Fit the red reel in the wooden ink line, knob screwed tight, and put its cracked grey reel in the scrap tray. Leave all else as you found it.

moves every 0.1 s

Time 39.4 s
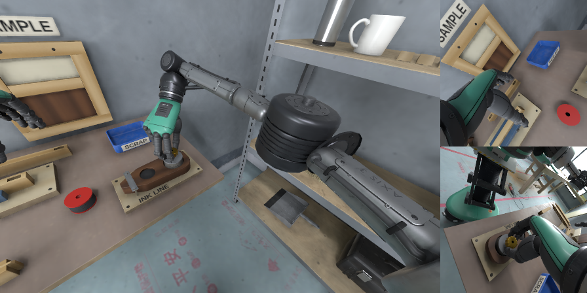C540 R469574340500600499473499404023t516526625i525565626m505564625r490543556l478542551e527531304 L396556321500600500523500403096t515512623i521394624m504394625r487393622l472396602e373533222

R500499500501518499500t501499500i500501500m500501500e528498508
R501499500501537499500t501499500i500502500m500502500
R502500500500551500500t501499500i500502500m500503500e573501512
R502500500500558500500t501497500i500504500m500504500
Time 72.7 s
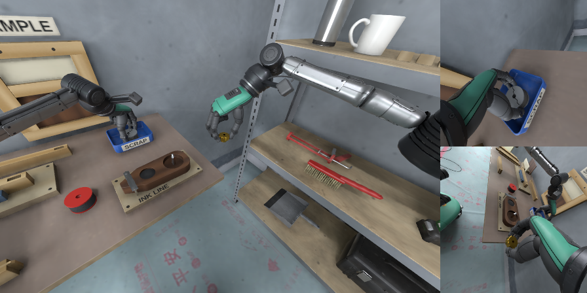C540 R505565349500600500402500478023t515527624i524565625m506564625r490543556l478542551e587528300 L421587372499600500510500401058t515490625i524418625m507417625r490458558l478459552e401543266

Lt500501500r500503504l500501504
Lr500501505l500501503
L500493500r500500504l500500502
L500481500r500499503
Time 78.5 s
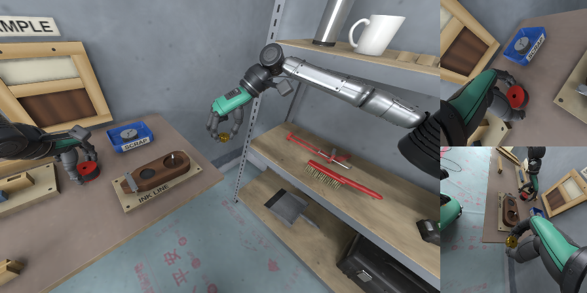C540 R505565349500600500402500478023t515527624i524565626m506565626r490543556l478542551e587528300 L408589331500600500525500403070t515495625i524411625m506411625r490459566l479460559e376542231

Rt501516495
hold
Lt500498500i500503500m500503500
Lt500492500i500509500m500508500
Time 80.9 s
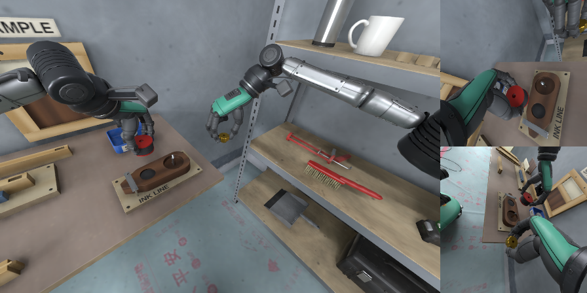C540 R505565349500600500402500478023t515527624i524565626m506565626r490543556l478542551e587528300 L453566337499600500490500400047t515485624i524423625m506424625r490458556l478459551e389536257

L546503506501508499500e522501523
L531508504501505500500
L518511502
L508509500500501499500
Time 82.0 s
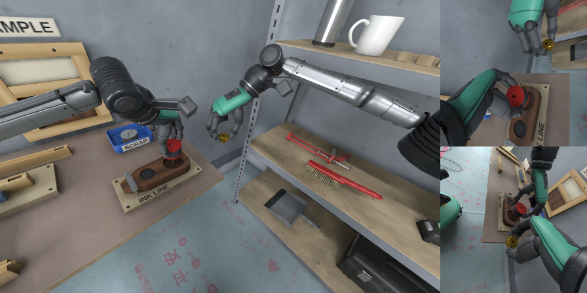C540 R505565349500600500402499478023t515527624i524565626m506565626r490543556l478542551e587528300 L468570339500600500482500402047t515485624i524423625m506424625r490458556l478459551e397538264

L500503500
L500505500
L500505500
L500505499
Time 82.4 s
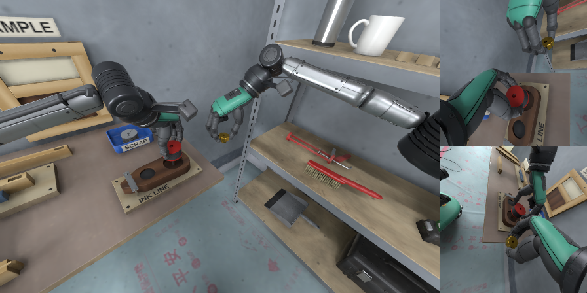C540 R505565349500600500402499478023t515527624i524565626m506565626r490543556l478542551e587528300 L468572339500600500482500402047t515485624i524423625m506424625r490458556l478459551e397539264

L500505499
Rt503516496i498489496 L500505500
L500505500
L500504500
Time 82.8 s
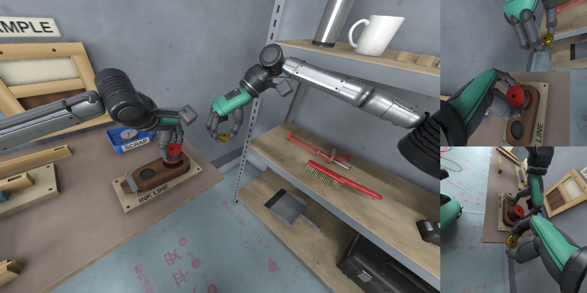C540 R505565349500600500402500478023t516526624i523565625m506564626r490543556l478542551e587528300 L468574339500600500482500402047t515485624i524423625m506424625r490458556l478459551e397540264

hold
hold
hold
L500507499
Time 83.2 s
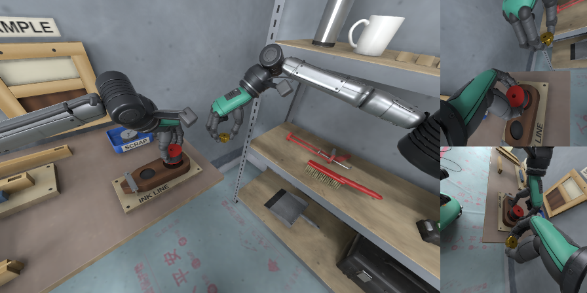C540 R505565349500600500402499478023t516526624i523565625m506564625r490543556l478542551e587528300 L468575339500600500482500402047t515485624i524423625m506424625r490458556l478459551e397540264

Rt501517495i499491497 L500514499
L500517499
L500514499
L500509499
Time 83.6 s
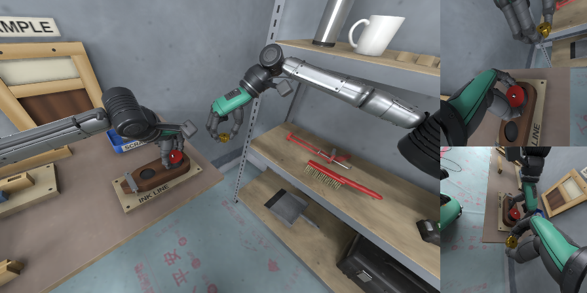C540 R505565349500600500402500478023t515527624i524565625m506564626r490543556l478542551e587528300 L468581339500600500482500402047t515485624i524423625m506423625r490458556l478459551e396543263

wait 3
Lt501491499i499505499m500504499
Lt501500500i500501500m500501500
Lt500501500i500499500m500499500
Lt500502500i500499500m500499500
Lt500502500i500498500m500498500
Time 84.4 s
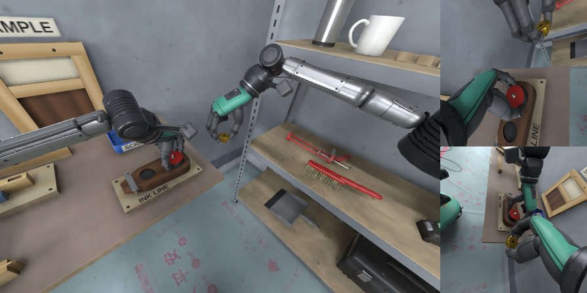C540 R505565349500600500402500478023t515527624i524565625m506564625r490543556l478542551e587528300 L468582339500600500482500402051t515487624i524421626m506421625r490458556l478459551e396543263

Lt500502500i500497500m500497500
L500499500t500503500i500494500m500494500r500500503l500500502
Lm500496500r500501504l500501503
Li499498500r500502507l501502506
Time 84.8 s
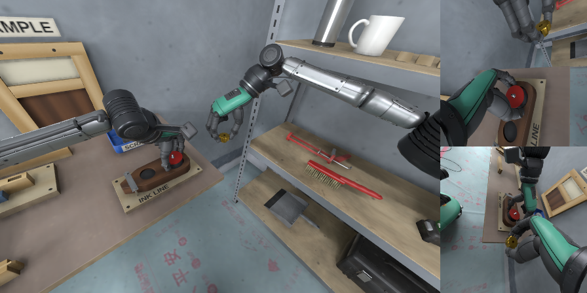C540 R505565349500600500402500478023t515527624i524565625m506564626r490543556l478542551e587528300 L468582339500600500482500402059t515490624i524415626m506416625r490459559l478459553e396543263

hold
L500494500r500501504l500500503
L500485500r500500502l500500502
L497474499r500500502l500500502
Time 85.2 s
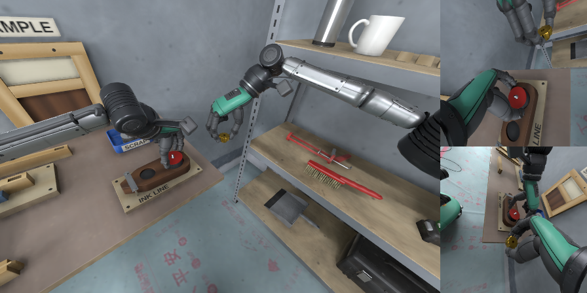C540 R505565349500600500402500478023t515527624i524565625m506564626r490543556l478542551e587528300 L468578339500600500482500402060t515491624i523416626m506416625r490460565l479460558e397542263

L492465497e496482499
L480463494500498500500
L465470491500496500500
R495499498501495500500 L453481488500494500500
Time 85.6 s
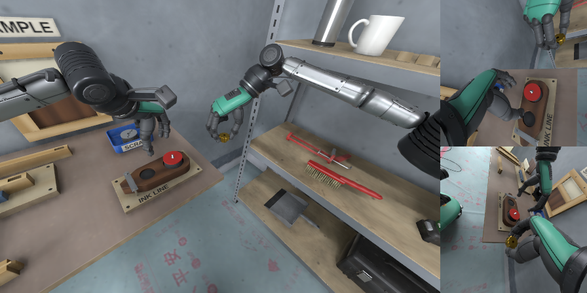C540 R505565349500600500402499478023t515527624i524565625m506564625r490543556l478542551e587528300 L457565336500600501486501401060t515491624i523416626m506416625r490460566l479461559e392536260

R487500496501488500500 L448488487500492500500
R478500494500480500500 L446492486499491500500
R469500492500474500500 L446493487499491500500e478495467
R463499490500469500500 L446493487499491500500e480494466
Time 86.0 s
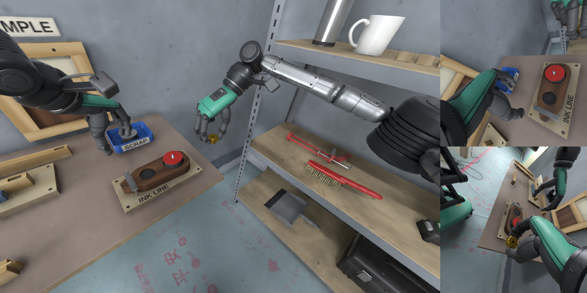C540 R495565346499600500414499449023t515527624i524565625m506564625r490543556l478542551e576529304 L435561331500600500498500400060t515491624i523416626m506416625r490460566l479461559e382535246

R459499489500467500500 L446492487500490500500e483495466
R458499489500467500500 L446492486500490500500e486496467
R458500488501467500500 L447493486500490500500e488496468
R461503489501469500500 L449493487500491500500
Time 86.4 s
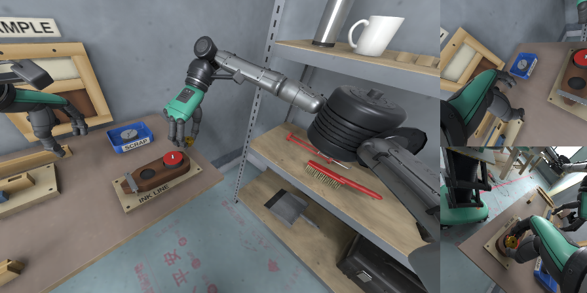C540 R478566342500600500447500415023t515527624i524565625m506564626r490543556l478542551e550528309 L413559325500600501512501401060t515491624i523416626m506416625r490460566l479461559e375533232

R465508491501472500500 L451493488500492501500
R474512493500478500500 L458494490500493501500
R486516496500486500500 L467495491499493500500
R496513499501493500500t500517495 L479496494500495500500
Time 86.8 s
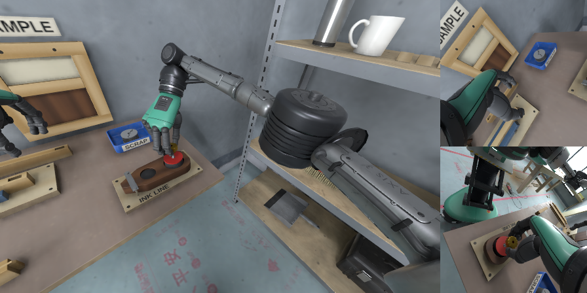C540 R469571340500600500472500404023t515527624i524565625m506564626r490543556l478542551e528529305 L397556321500600500523500403060t515491624i523416626m506416625r490460566l479461559e373533222

R500507500501497500500 L491498498
hold
hold
L500500499
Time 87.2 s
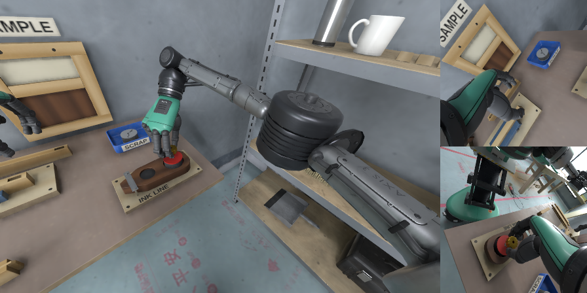C540 R469572340500600500474500404023t514527624i524565625m506564626r490543556l478542551e527530304 L396556321500600501523501403060t515491624i523416626m506416625r490460566l479461559e372533221

hold
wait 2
R501500500t503517496
R501502500
R501503500
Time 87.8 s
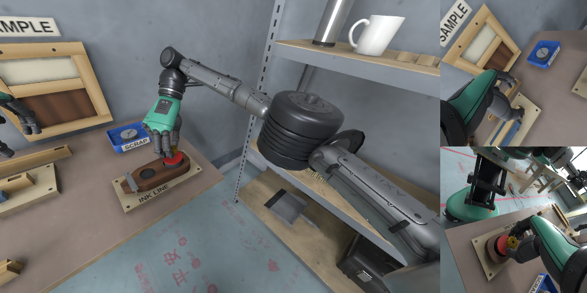C540 R469572340500600500473500404023t515527624i524565625m506564626r490543556l478542551e527530304 L396556321500600501523501403060t515491624i523416626m506416625r490460566l479461559e372533221

R501504500
R501504500
R500504499
R500503499
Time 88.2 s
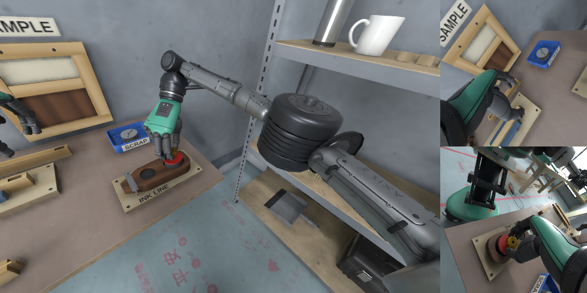C540 R469574340500600500473500404023t514526624i524565625m506564625r490543556l478542551e528531305 L396556321500600501523501403060t515491624i523416626m506416625r490460566l479461559e373533221

hold
hold
R500501500500508500500
R500501500499518500500e527500508
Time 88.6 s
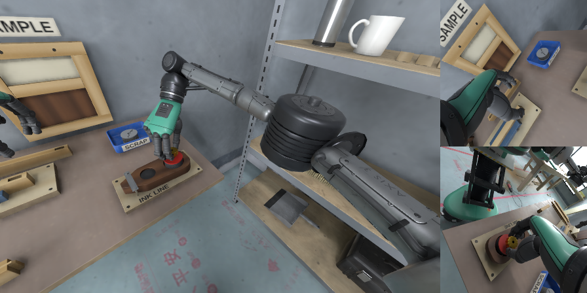C540 R469574340500600501466501406023t514526624i524565625m507564625r490543556l478542551e529531305 L396556321500600501523501403060t515491624i523416626m506416625r490460566l479461559e373533221

R501501500499536500500 L501499500
R501501500500551500500
R501501500500560500500e574500505
R501501499499561500500
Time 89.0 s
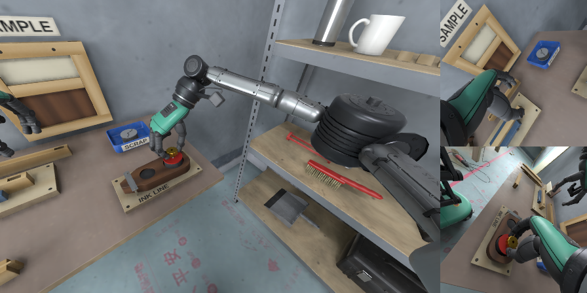C540 R469574340501600501413501450023t514527624i524565625m507564625r490543556l478542551e553531309 L396556321500600501523501403060t515491624i523416626m506416625r490460566l479461559e372533221

R501501499499557501500e553486494
R501501499500554501500e539475492
R502501499500550501500
R502502498500546501500t505517495e516467491
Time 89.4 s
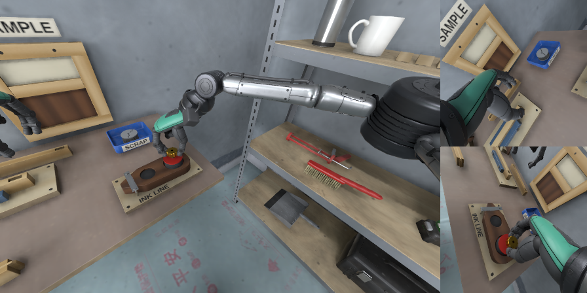C540 R469574341500600501402500522023t514527624i524565625m507565626r490543556l478542551e570522306 L396556321500600501523501403060t515491624i523416626m506416625r490460566l479461559e372533221

R502502498499544500500
R502502498499544499500
R501502498500545499500e491491500
R501502498500547499500
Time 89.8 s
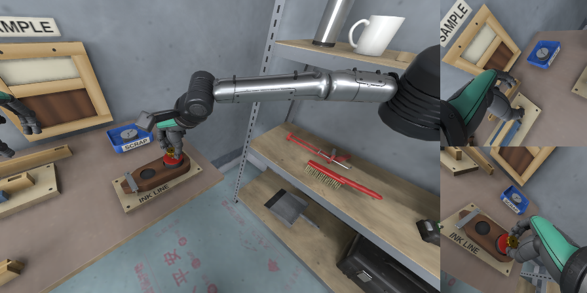C540 R470574340500600500434500575023t515528624i524566625m507566626r490543556l478542551e569512304 L396556321500600501523501403060t515491624i523416626m506416625r490460566l479461559e373533221

R501503498500553499500t503515496i498489497m499490496
R501503498500558499500
R501503499500561499500e449494502
R501502499500562499500t501515496m500492497
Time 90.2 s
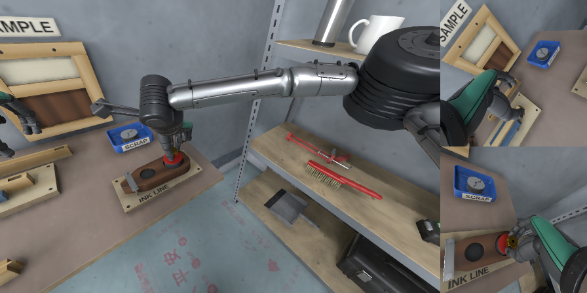C540 R469574340499600500509500600023t517527624i524566625m506564625r490543556l478542551e554510306 L396556321500600501523501403060t515491624i523416626m506416625r490460566l479461559e372533221

R501502499500562498500e442502496
R501502499500562498500e443504492
R501502499500562498500
R500502499500556499500e456527494
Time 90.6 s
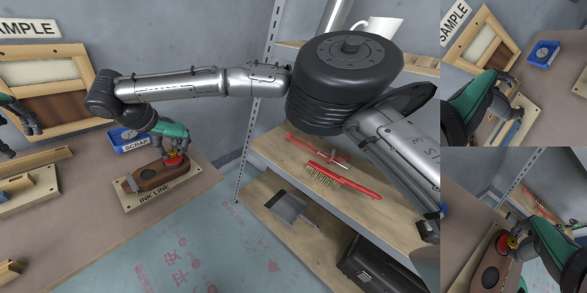C540 R469575340499600500582501557023t516527624i524565625m506564625r490543556l478542551e532513304 L396556321500600501523501403060t515491624i523416626m506416625r490460566l479461559e373533221

R501502499500535499500t500517495m500494498
hold
hold
hold
R500499500500500500500
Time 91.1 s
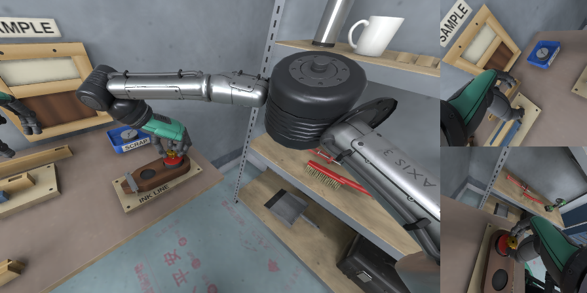C540 R469575340499600501592500539023t515526624i524565625m506564625r490543556l478542551e526518302 L396556321500600501523501403060t515491624i523416626m506416625r490460566l479461559e373533221

hold
hold
R501500499
Rt501514496i499493498m500495498
R501501499500498500500t500505499i500497500m500498500
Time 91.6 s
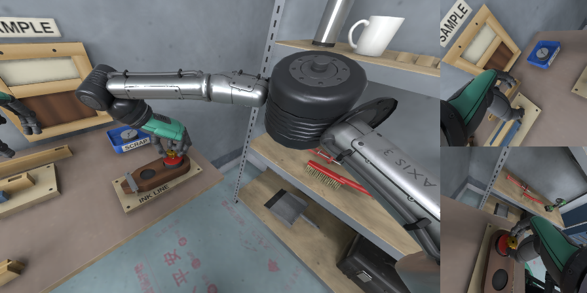C540 R469574340499600501592500539023t515526624i524565625m506564625r490543556l478542551e526518302 L396556321500600501523501403060t515491624i523416626m506416625r490460566l479461559e373533221

R501502499499494499500t500499500i500501500m500501500
R501502499499475500500t500499500
R501502499500453500500t499499500i499502500m500502500e537485508
R501499499500441501500t499498500i500502500m500503500
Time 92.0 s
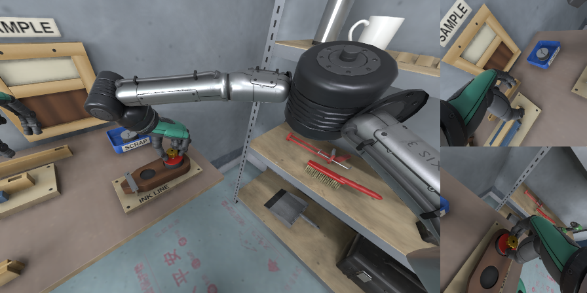C540 R470575340500600500565500576028t515524624i524568625m506566625r490543556l478542551e533515304 L396556321500600501523501403060t515491624i523416626m506416625r490460566l479461559e373533221

R501498499500438501500t500495500i500505500m500506500r500499501l500500501e553486506
R500499499499438501500t500494500i500507500m500508500r500498504l500499504
R500499499500437501500t500496500i500505500r500499503l500499503e556499501
R500499499500437501500t500499500r500498506l501498505
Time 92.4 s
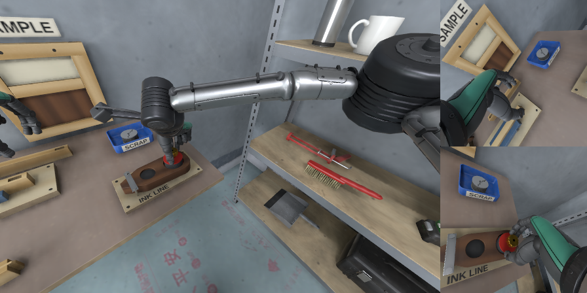C540 R469575340501600500482500598040t515519624i524574625m506574625r490542559l478541554e555512306 L396556321500600501523501403060t515491624i523416626m506416625r490460566l479461559e372533221

R500499499500439501500r500500504l500500503
R500499500500444502500r500500504l500500503e537515497
R500498501499450502500r500500502
R500498501499453502500r500500502
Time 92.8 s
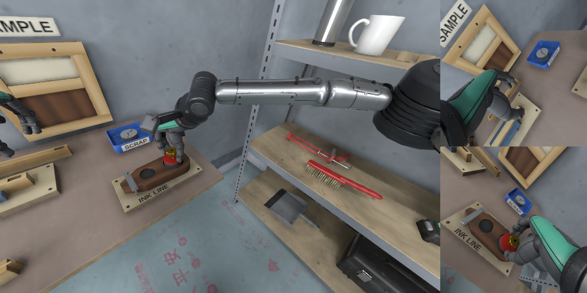C540 R470574339501600500418501557040t515519624i524574625m506574625r490541564l478540558e570517305 L396556321500600501523501403060t515491624i523416626m506416625r490460566l479461559e372533221

R500499502500454501500l501500501
R500499502500454501500r500499501
R500499502500453501500r500499501
R500500501500449501500l500499501
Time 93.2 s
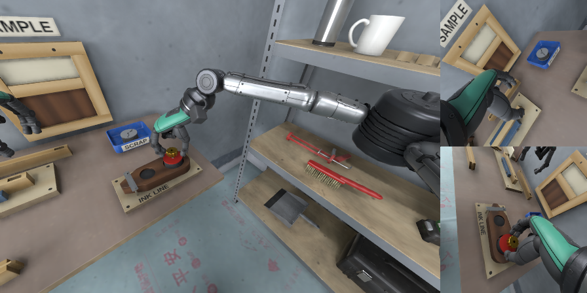C540 R470574340500600500400500494040t515519624i524574625m506574625r490540566l479540559e569527307 L396556321500600501523501403060t515491624i523416626m506416625r490460566l479461559e372533221

R499500500500445501500
R499500500500442500500e445510505
R499499500500440500500
R499499500500443500500
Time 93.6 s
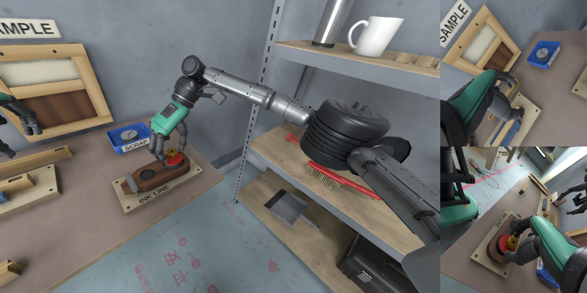C540 R469575340499600500436499423040t515519624i524574625m506574625r490540566l478539559e549533309 L396556321500600501523501403060t515491624i523416626m506416625r490460566l479461559e372533221

R500500500500448500500
R500500500501464500500
R500499500501483499500
hold
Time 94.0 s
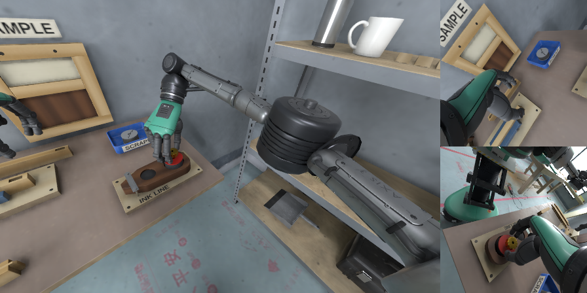C540 R469575340499600499473499404040t515519624i524574625m506574625r490540566l478539559e528532305 L396557321500600501523501403060t515491624i523416626m506416625r490460566l479461559e373533221

hold
hold
hold
R501499500500502500500t500504500i500496500m500496500
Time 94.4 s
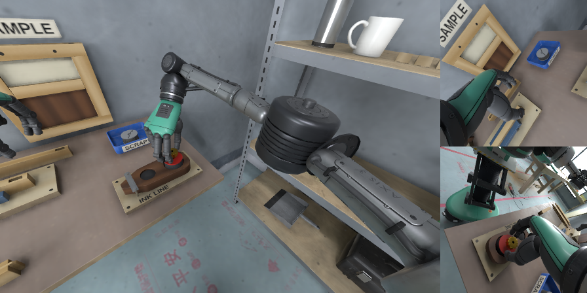C540 R469575340500600500473500404040t515519624i524574625m506574625r490540566l478539559e527531304 L396556321500600501523501403060t515491624i523416626m506416625r490460566l479461559e372533221

R501499500500507500500t500510500i500491500m500491500
R501499501500524500500t500512500i500488500m500488500e538501511
R501499501501542499500t500511500i500489500m500489500
R502499499500555500500t500502499i499501499m500501499
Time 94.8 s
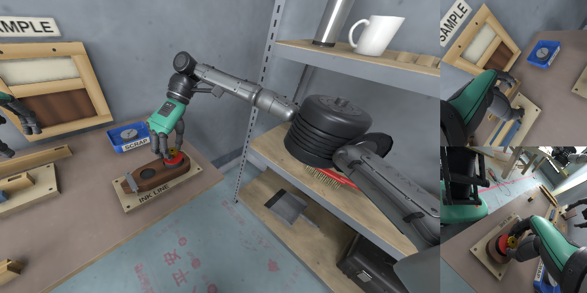C540 R469574340501600501437501422025t514526625i525565626m506566627r490540566l478539559e541532308 L396556321500600501523501403060t515491624i523416626m506416625r490460566l479461559e373533221

R501500499500561500500t502508497i499498498m500498497r500501498l501500498e573500502
R501500499499560501500t503515495i498495497m500495496r500500497
R500499499500557501500t503514496m500492497r500500497l501501497e550482493
R500499499500554501500t503515496i499492498m499490497r500500497
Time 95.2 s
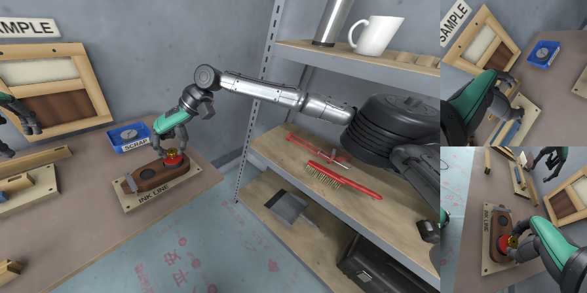C540 R469574340501600500400501494024t515528624i523566625m507568625r490540563l479540557e566529307 L396556321500600501523501403060t515491624i523416626m506416625r490460566l479461559e372533221

R500499499500550501500r500500497l500500498e523469492
R500499499500546500500r500500497l500500498
R501499499500545500500r500500497l500500498
R501500499500546500500e493486499
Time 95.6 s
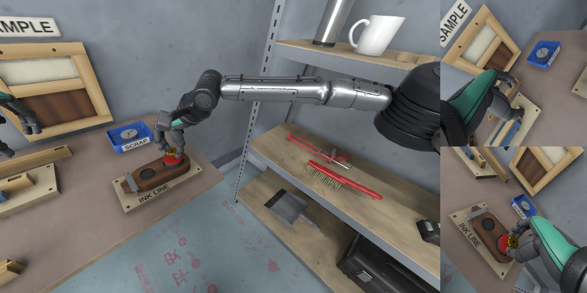C540 R469574340500600499418500557023t515529624i524566625m506568625r490540559l479540554e571517305 L396556321500600501523501403060t515491624i523416626m506416625r490460566l479461559e373533221

R501500499500547499500i499492498r500501497l500501498
R501500499500552498500
R501500499501559498500
R501500500501563498500i498491498r499501499l500501498e450488502
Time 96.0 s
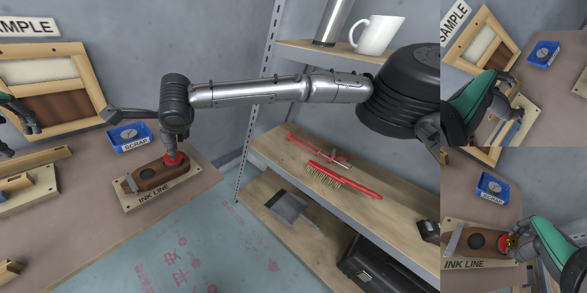C540 R469574340499600499480501598023t516529624i524567625m506567625r490541557l478541552e562513306 L396556321500600501523501403060t515491624i523416626m506416625r490460566l479461559e373533221

R501500500501563498500
R501500500501563498500
R501500500500563498500t500514496r500502499e442509495
R501499500500563499500
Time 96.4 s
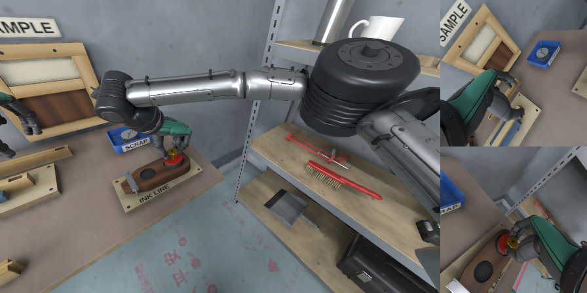C540 R469574340499600500564501577023t517528624i524566625m506566625r490543556l478542551e539514305 L396556321500600501523501403060t515491624i523416626m506416625r490460566l479461559e373533221

R501499500500560499500
R501499499500540499500
R501499499500516499500
hold
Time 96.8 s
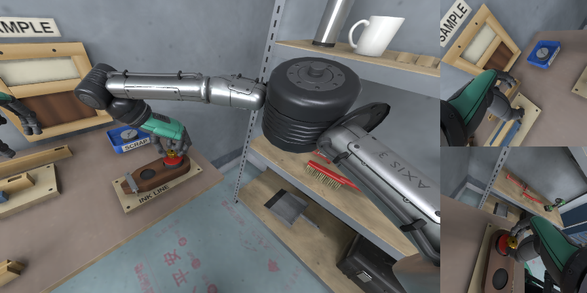C540 R469574340500600500592500539023t516528624i524566625m506565625r490543556l478542550e525519302 L396556321500600501523501403060t515491624i523416626m506416625r490460566l479461559e373533221

Rt499515496
R501499499500500500500
hold
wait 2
R501499499500497500500t499514496i499493498m501494498
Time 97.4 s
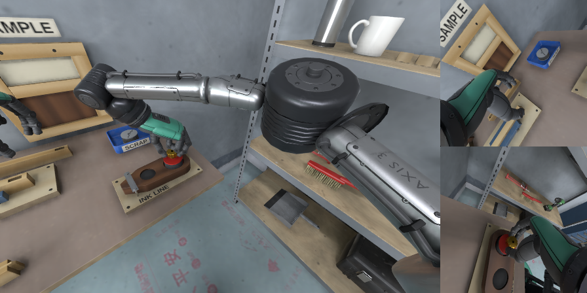C540 R469574340500600500592500538023t516527624i524566625m506565625r490543556l478542550e525519302 L396556321500600501523501403060t515491624i523416626m506416625r490460566l479461559e373533221

R500499500500491500500t499506498i499497499m500497499
R501499500500471501500t500499500i500501500m499500500e520481504
R501499500500450501500t500499500m500501500
R502500499500439501500t500498500i500501500m500501500
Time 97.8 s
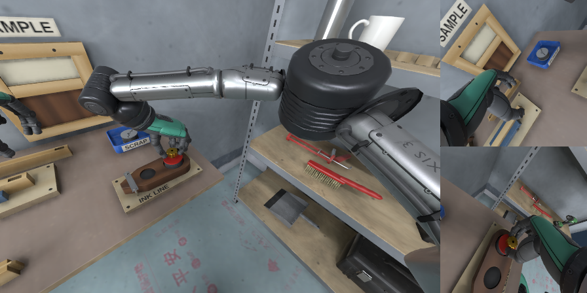C540 R469574340500600500572500569026t517525624i524567625m505567625r490543556l478542550e533514304 L396556321500600501523501403060t515491624i523416626m506416625r490460566l479461559e373533221

R501500499500437501500t499498500i500502500m500502500
R501499499500437501500t500497500i500504500m500504500e557497505
R500498499500437501500t499494500i500507500m500506500r500498504l500499504
R500498499500437501500i500505500m501505500r500499503l500499503e556506498
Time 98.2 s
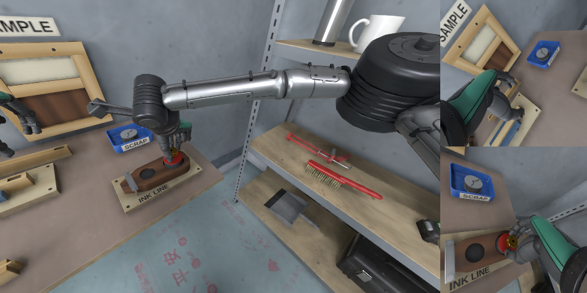C540 R469574340501600500491500600034t516522624i524572625m505571625r490543557l478541551e555512306 L396556321500600501523501403060t515491624i523416626m506416625r490460566l479461559e372533221

R500499500500439502500r500498506l501498505
R501498500500444502500m501502500r500500504l500499502
R501500501500450502500m500501500r500500504l500500502
R500498502500453502500r500500502l500500502
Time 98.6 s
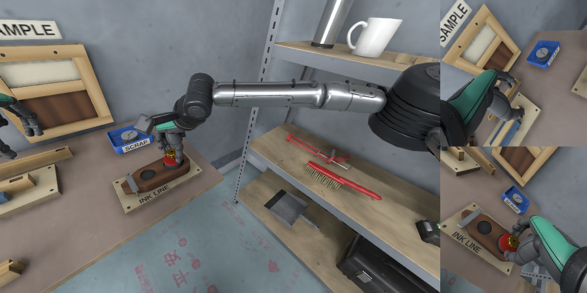C540 R469575340501600500422501563041t515519624i524575625m506574625r490542563l478540556e570519305 L395557321500600501523501403060t515491624i523416626m506416625r490460566l479461559e372533221

R500499502500454501500r500500502e504519502
R500499501500454501500e494517504
R500499501500452501500r500499501l501500502
R500499501500449501500r500499501
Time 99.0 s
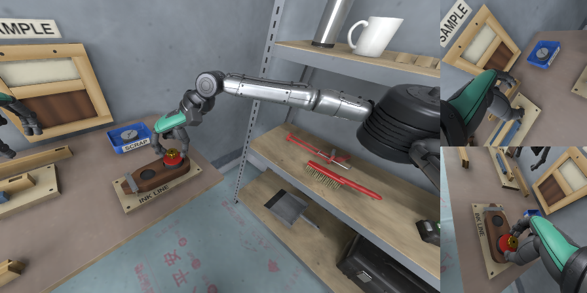C540 R469574340501600501400501501041t515519624i524575625m506574625r490541565l478540558e569526307 L396556321500600501523501403060t515491624i523416626m506416625r490460566l479461559e372533221

R500500501500445501500r500499501e459518508
R499500501500441501500
R499499500500440501500r500500501
R499499500500443500500
